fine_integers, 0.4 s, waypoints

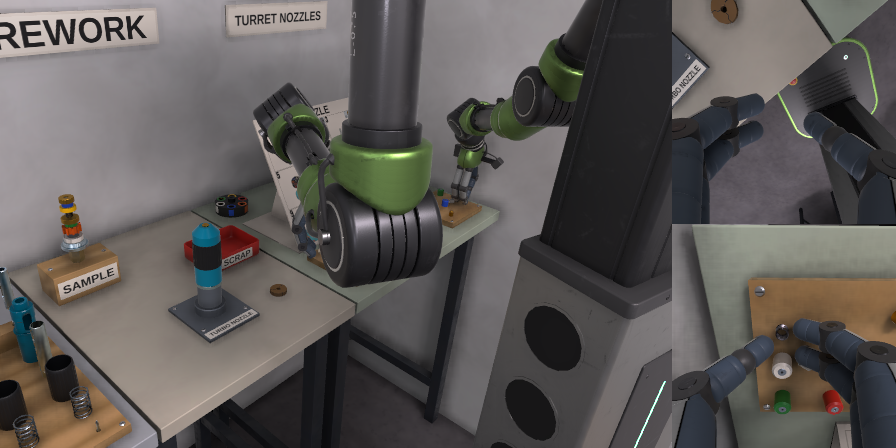R 562 -473 37, 0 0 -100, -38 93 0, 15, tips 0 -17 145, 12 15 147, -12 15 147. L 326 101 149, 0 0 -100, -50 -87 0, 30, tips 0 24 145, 12 -23 147, -12 -23 147. Base. Camera -340 521 602, 74 -49 -46, -52 -85 6
56241,-47274,3672,-6075,30813,-10,1486,0,-1653,14523,1151,1550,14659,-1152,1537,14650,32581,10055,14924,-30332,8121,20,2981,0,2393,14524,1151,-2298,14651,-1152,-2298,14651,0,0,0

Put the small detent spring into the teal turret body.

56243,-47297,3059,-6071,30807,-22,1485,0,-1660,14519,1151,1560,14654,-1151,1522,14651,32571,10040,14926,-30339,8124,25,2997,0,2379,14602,1151,-2257,14680,-1152,-2257,14680,3,14,1
